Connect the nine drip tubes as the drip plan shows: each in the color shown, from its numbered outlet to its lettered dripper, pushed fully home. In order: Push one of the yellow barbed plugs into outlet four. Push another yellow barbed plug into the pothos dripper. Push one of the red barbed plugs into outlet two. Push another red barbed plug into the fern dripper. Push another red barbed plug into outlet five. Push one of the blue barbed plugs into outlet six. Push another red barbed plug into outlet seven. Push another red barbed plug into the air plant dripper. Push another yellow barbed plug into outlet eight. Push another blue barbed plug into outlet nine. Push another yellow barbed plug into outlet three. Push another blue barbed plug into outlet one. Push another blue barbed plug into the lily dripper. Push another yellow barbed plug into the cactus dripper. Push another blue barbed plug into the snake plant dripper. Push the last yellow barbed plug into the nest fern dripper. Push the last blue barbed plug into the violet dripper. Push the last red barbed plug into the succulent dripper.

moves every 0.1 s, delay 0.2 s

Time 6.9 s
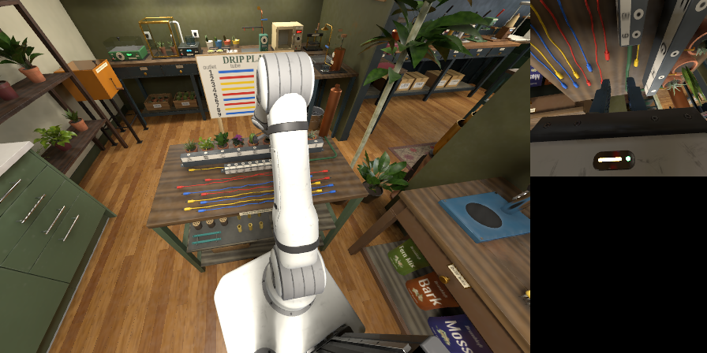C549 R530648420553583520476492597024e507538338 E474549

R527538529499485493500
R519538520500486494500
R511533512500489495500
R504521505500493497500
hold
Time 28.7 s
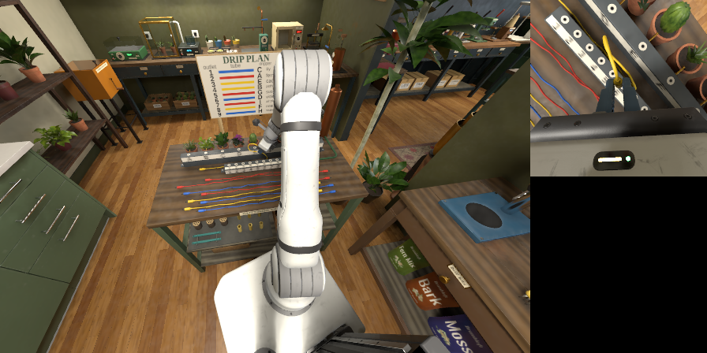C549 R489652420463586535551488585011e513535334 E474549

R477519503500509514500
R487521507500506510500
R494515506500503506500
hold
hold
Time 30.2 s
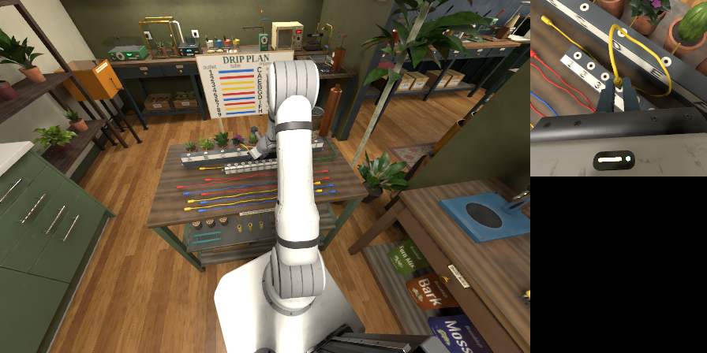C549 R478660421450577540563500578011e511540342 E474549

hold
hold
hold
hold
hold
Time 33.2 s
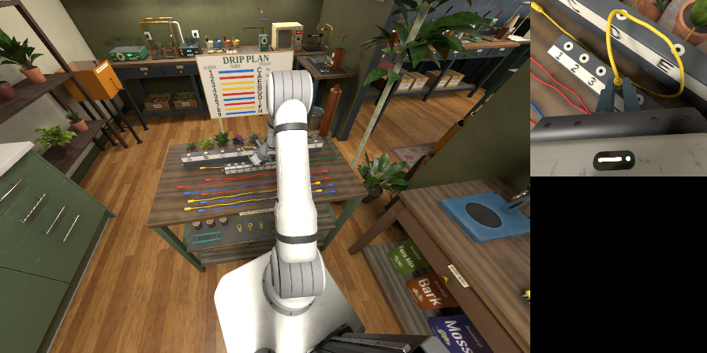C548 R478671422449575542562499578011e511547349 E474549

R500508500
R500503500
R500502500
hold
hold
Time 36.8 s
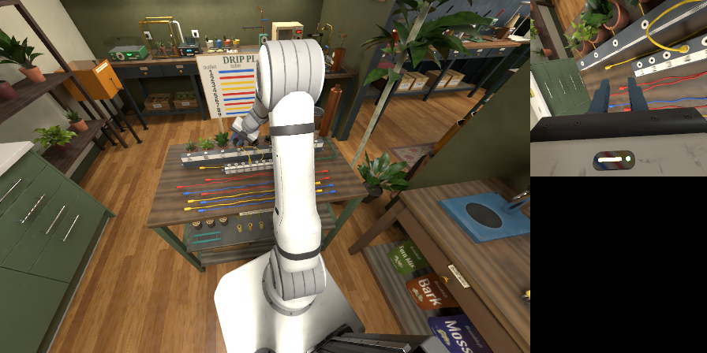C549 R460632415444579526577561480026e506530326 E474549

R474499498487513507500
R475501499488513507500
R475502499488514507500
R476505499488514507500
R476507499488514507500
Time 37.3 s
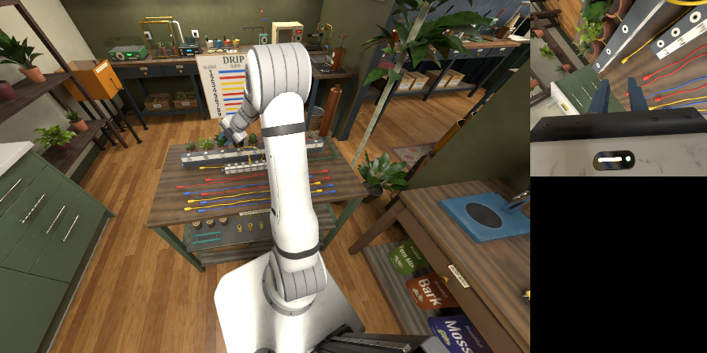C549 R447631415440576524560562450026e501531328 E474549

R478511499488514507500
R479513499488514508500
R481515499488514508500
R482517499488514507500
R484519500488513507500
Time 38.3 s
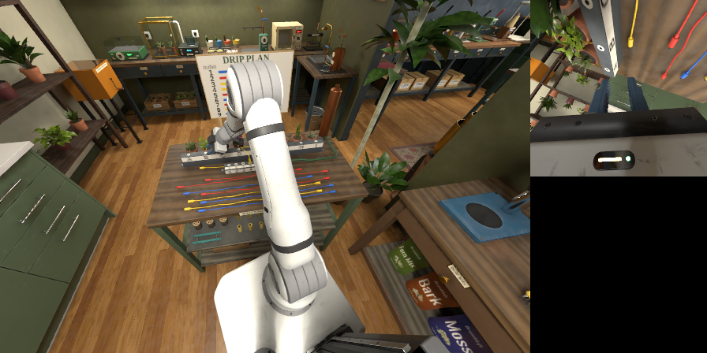C549 R428647414433570523510540409026e491541338 E474549

R493524500488514507500
R494524500488514507500
R495524500489514507500
R495524500488514507500
R495524500488514508500
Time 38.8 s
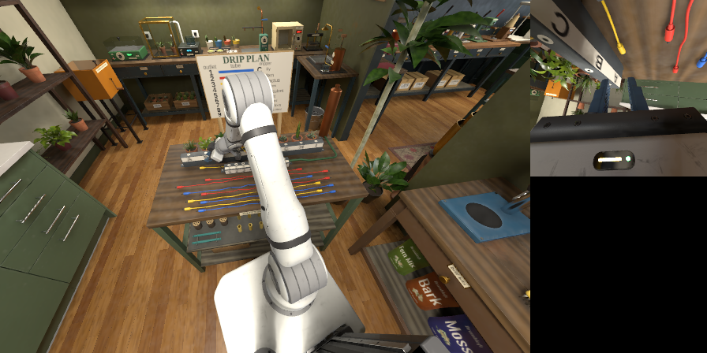C549 R424659414431567526483519403026e487548344 E474549

R496522500489513507500
R498515500493508504500
hold
hold
hold
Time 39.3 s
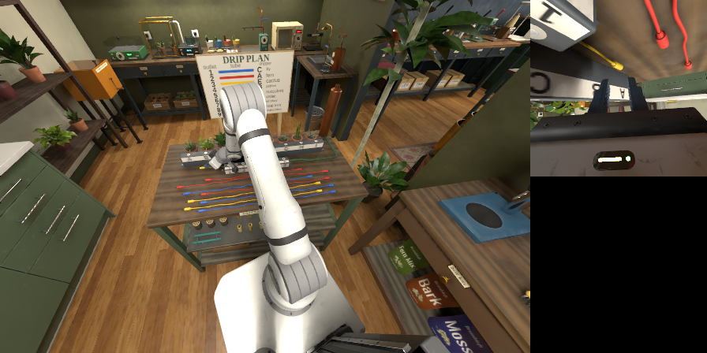C549 R422669414429565528463500407026e484554348 E474549

hold
R491503504
R481507509
R473512512
R473516512
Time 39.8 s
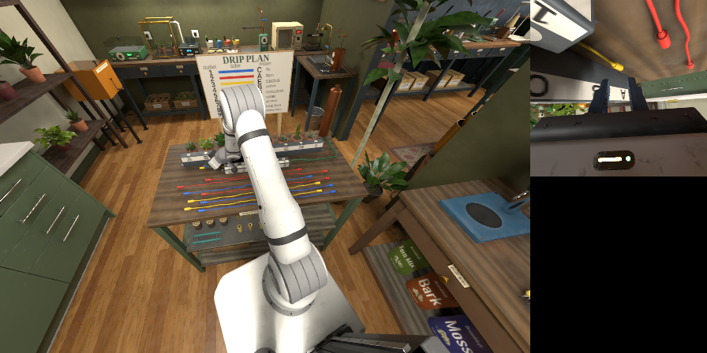C549 R419670416429565528463500407026e482556349 E474549

R481519509
R490520505
R497517501
R500512500
R500506500
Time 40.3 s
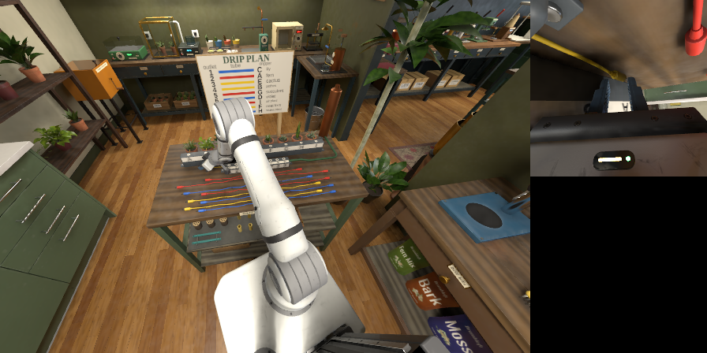C549 R411679420429565528463500407026e477566353 E474549

hold
hold
R500503500500500500473
hold
hold
hold
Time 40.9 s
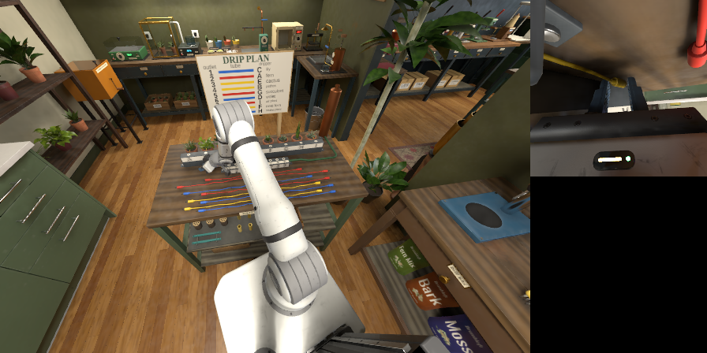C549 R410680420428564528463500407024e476567354 E474549

hold
hold
R500498501500500498500
R500489501501498496500
R500481500503495493500
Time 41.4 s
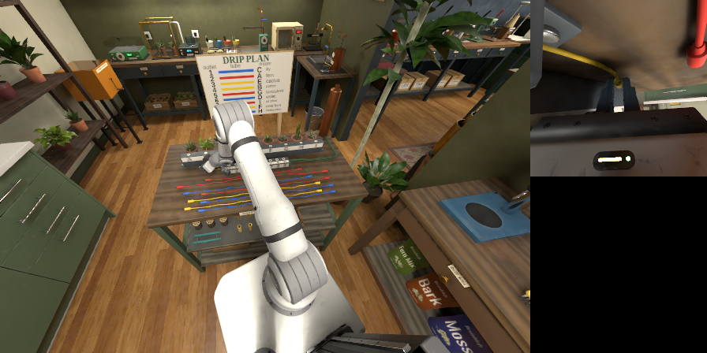C549 R411680420429564528463500407011e476566354 E474549

R501479499505491489500
R500482499506489486500
R500484500507489485500
R500483500507489485500
R501482500507489485500
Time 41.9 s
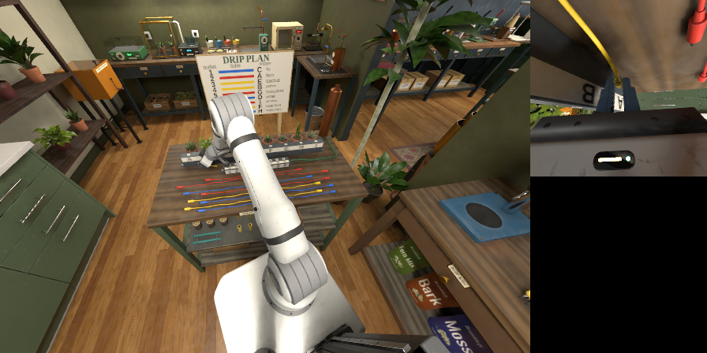C549 R411671420438575524478514403011e477559349 E474549

R501483501506488485500
R501484501506488485500
R501485500507488484500
R501485499507489484500
R501483500507489485500
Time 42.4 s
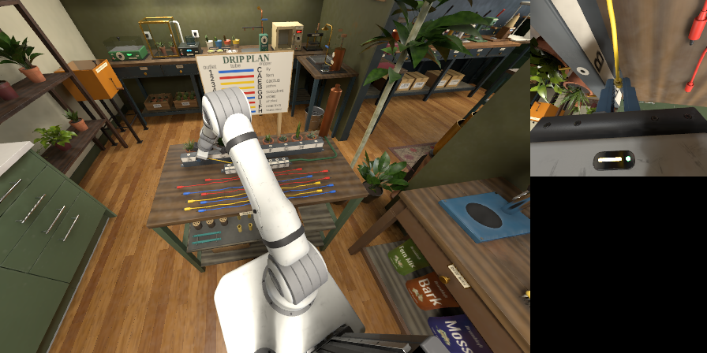C549 R411663420455586523504527404011e475554344 E474549

R502484501507488485500
R502484501507488485500
R502484500507488484500
R502484501507489484500
R502484501506489485500
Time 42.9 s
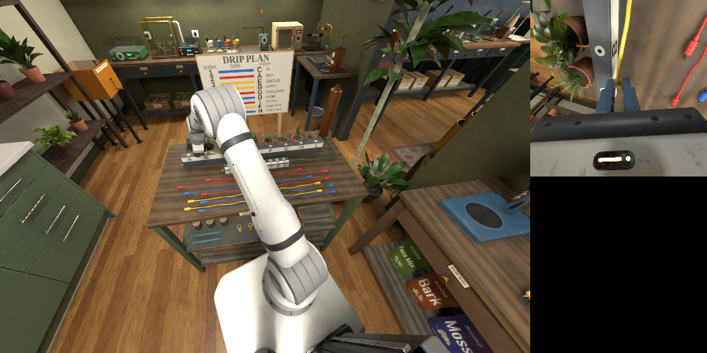C549 R412655420474593526531534411011e472551339 E474549

R502484501506489485500
R502484502507488485500
R503484502507488485500
R504485503507488485500
R505485503507489485500
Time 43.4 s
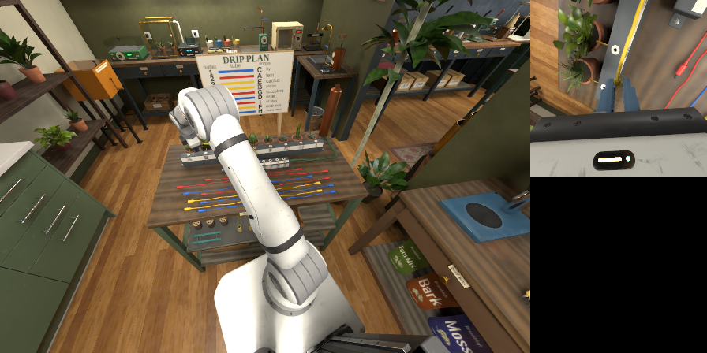C549 R413647422493594533557531424011e469550335 E474549

R505486504507489485500
R507489507507489485500
R509496509506488485500
R508504510506488485500
R506509510507489485500
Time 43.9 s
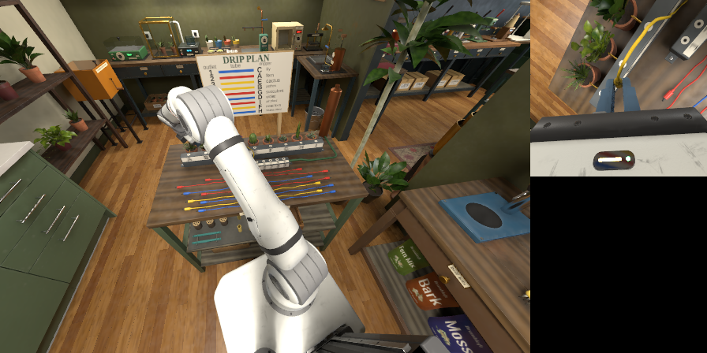C549 R416641424509589544578521441011e466550333 E474549

R503513510508489485500
R501514509507489485500
R500515508506490486500
R499516508505492489500
R500514507504495493500
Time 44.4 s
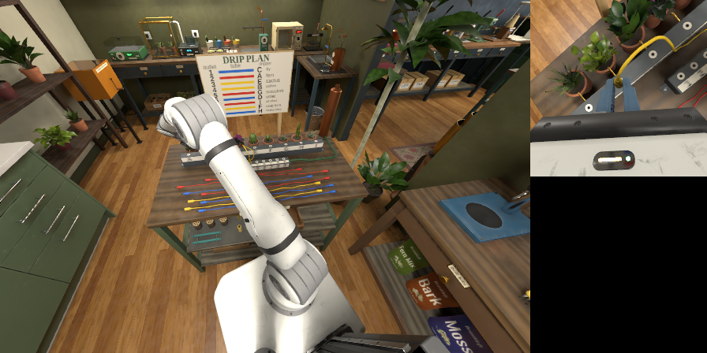C549 R417647429521580557591504459011e461556335 E474549

hold
hold
hold
hold
R500505501
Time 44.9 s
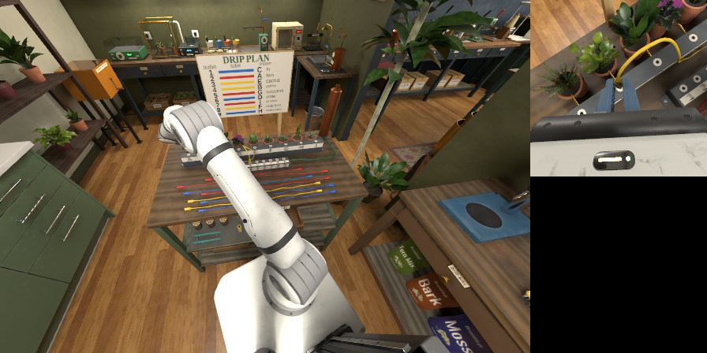C549 R417651431523576560593500464011e459559336 E474549

R501511501
R501514501
R501514501
R501513500
R501511500
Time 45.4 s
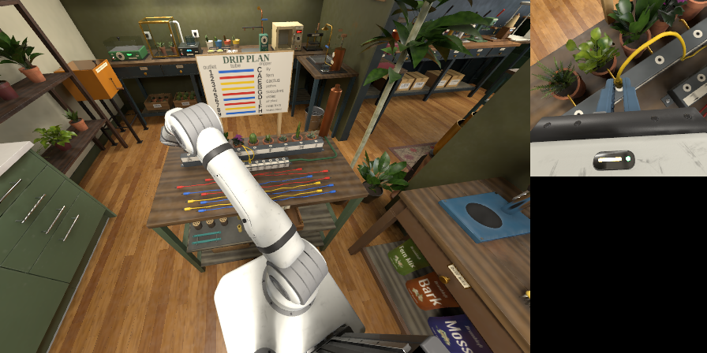C549 R418656431523576560593500464011e458562337 E474549

R500507500
hold
R500504500499499500500
hold
hold
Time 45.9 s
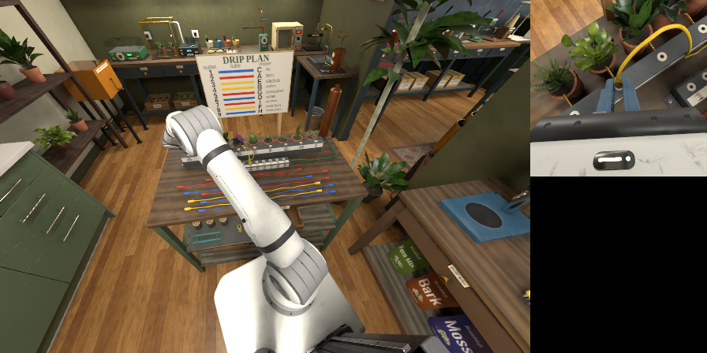C549 R418658432523576561593500464011e457563338 E474549

R500508500
R500514500
R500516500
R500518500
hold
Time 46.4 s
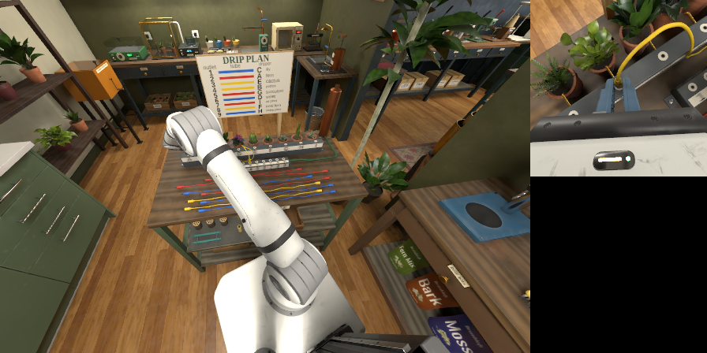C549 R417659432523576561593501464011e456564339 E474549

hold
R500507499
R500502499
R500501499
hold
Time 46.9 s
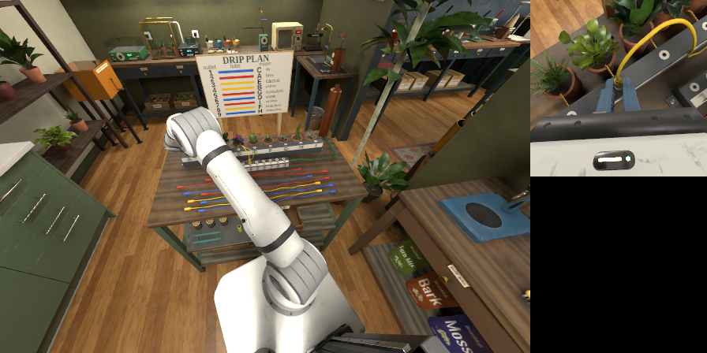C549 R418660432523576561593500464011e457564338 E474549

hold
R500501499499500500510
R500501499499500500509
hold
R500500500
hold
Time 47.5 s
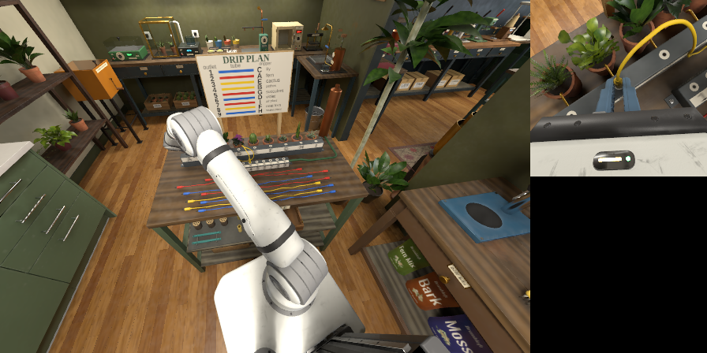C549 R418661431523576560593500465020e457564338 E474549

hold
hold
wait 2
R498489494
R496478487500501501500
R494470483497504505500
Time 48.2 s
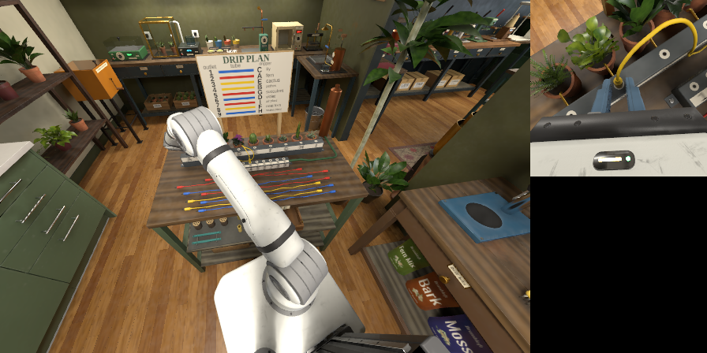C549 R418659431523577560593500464020e457563338 E474549

R495470484494507510500
R495470487492509513500
R496470488491510514500
R496469489490511515500
R497470490490511515500
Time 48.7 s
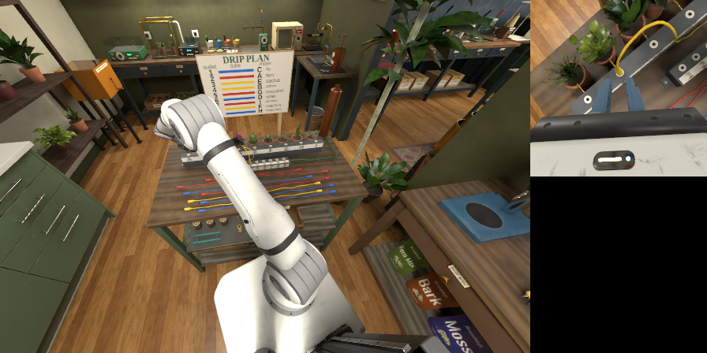C549 R415644423516585550588511453020e462553333 E474549

R497472488490510515500
R495475482491510514500
R494480477491510514500
R493486473491510514500
R492492471491510515500
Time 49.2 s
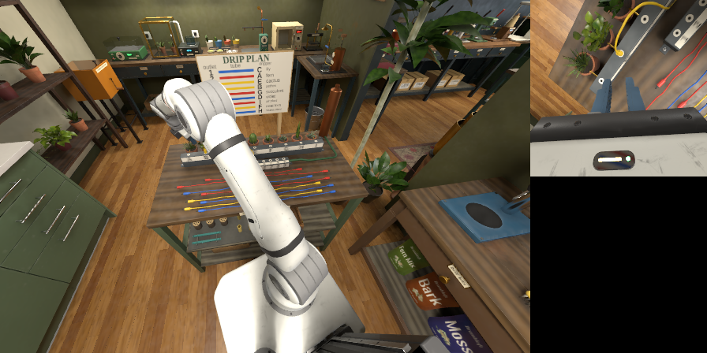C549 R412631416501594534573523435020e469544329 E474549

R492495470490510515500
R492498470490510514500
R492501470490510514500
R492508472491510514500
R493514474491510515500
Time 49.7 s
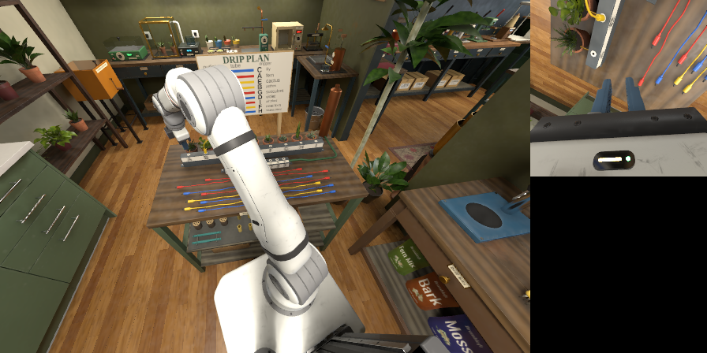C549 R408629401481596520553527420020e475537323 E474549

R495520478491510515500
R495524482490510515500
R496527485490510514500
R497529488491510514500
R498530491491510515500
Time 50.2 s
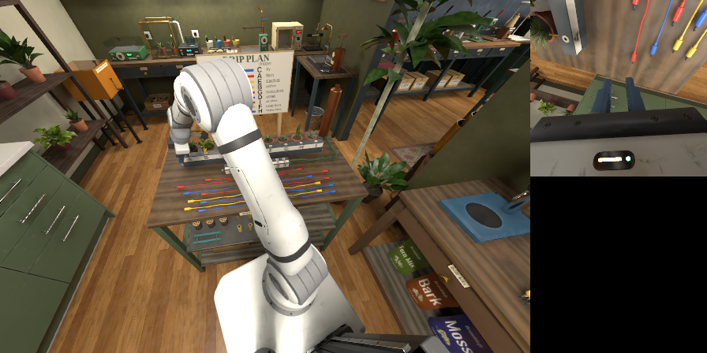C549 R405639390459591511530524408020e478535322 E474549

R498530493491511515500
R498530495491511515500
R498531495491510514500
R499531495491510515500
R499531497491510515500
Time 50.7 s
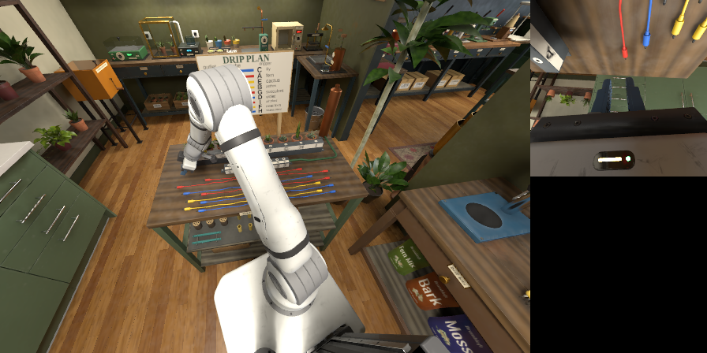C549 R404655386439579507508514401020e477541330 E474549

R499530497491511515500
R499527498492510513500
R500517499495506509500
hold
hold
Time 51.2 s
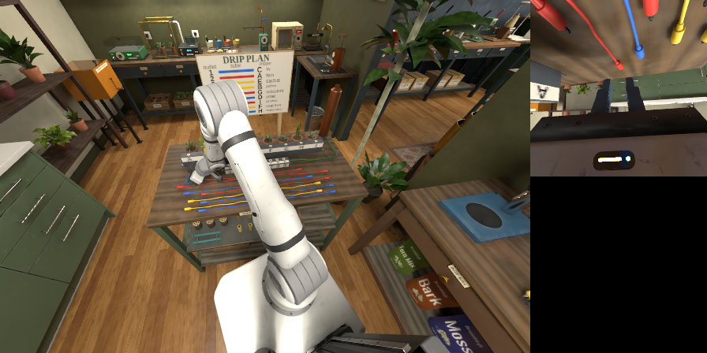C549 R404669385424565508490500400020e474550339 E474549

hold
hold
R489504500500494500500
R478507501500488500500
R471511501500483499500
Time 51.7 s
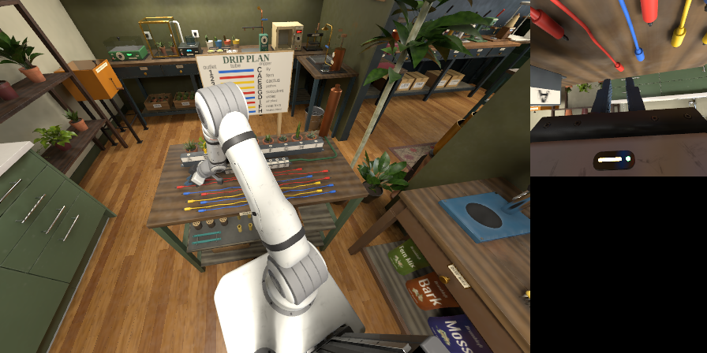C549 R402669385423564506493500400020e473552340 E474549

R472512501500483499500
R479516500500486500500
R486520500500490501500
R493519500500494501500
R497514500
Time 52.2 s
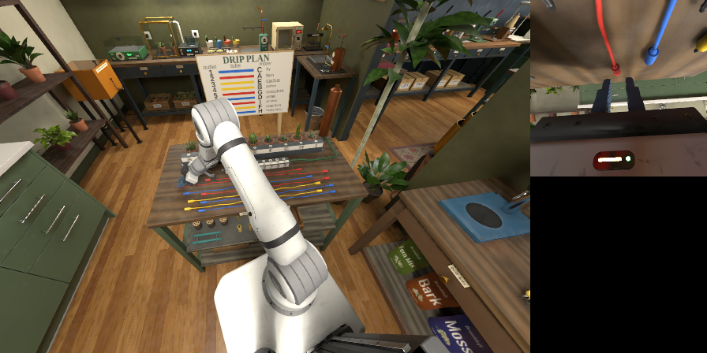C549 R391677385425565486518500402020e467564346 E474549

R500507500
hold
R500502500
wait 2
R500502500500500499479
hold
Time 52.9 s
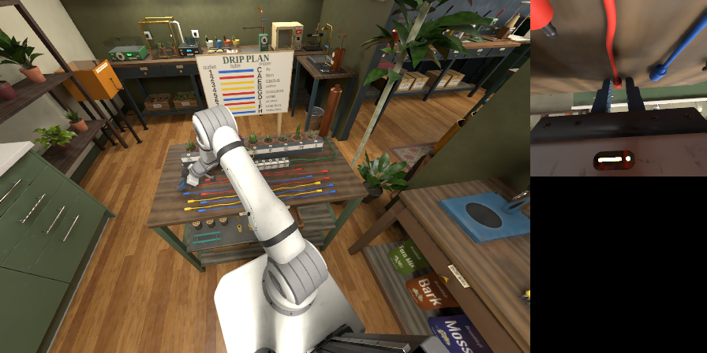C549 R390680385425564484520500402020e465568348 E474549

hold
hold
hold
hold
R500495500501500499500
R500483500502499497500
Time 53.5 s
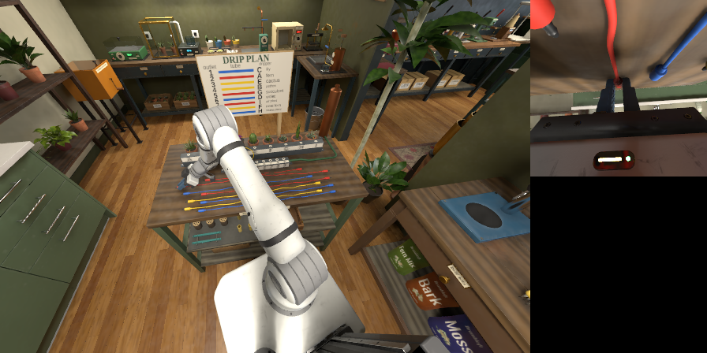C549 R390680385425564484520500402011e465568348 E474549

R502468501505497494500
R508458502508494490500
R513455505511492487500
R517455507511492486500
R519457508511492485500
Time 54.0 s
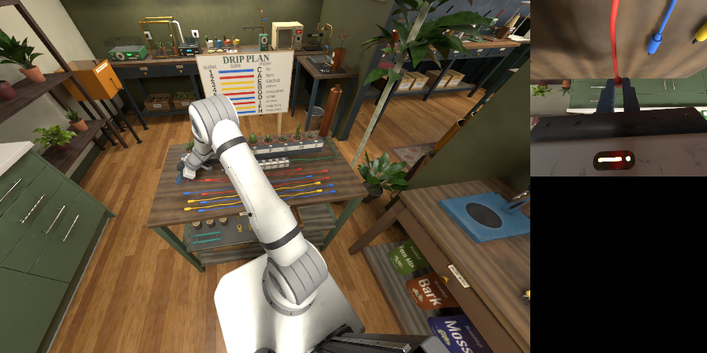C549 R392665386435575486528507404011e469555340 E474549

R521457508511492485500
R522458509512492485500
R525460509512492485500
R528463511511492485500
R532467513511492485500
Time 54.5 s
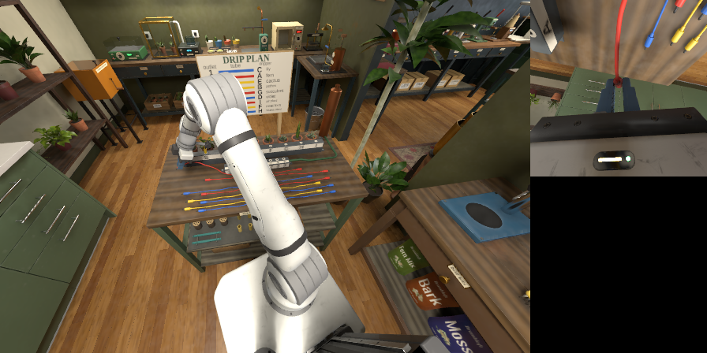C549 R403644391457590496544517412011e475541329 E474549

R536472515511492485500
R539476516511491485500
R541481517511491485500
R543487517511492485500
R545492518512492486500
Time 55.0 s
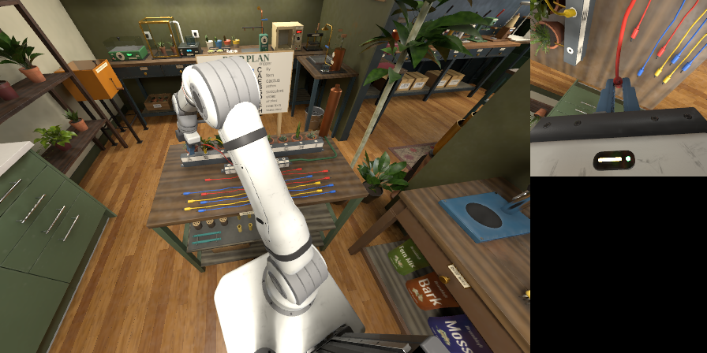C549 R421630398481598509561519423011e482534323 E474549

R546496518512492485500
R545501519512492485500
R544508519511492485500
R541516519511492485500
R537524519511492485500
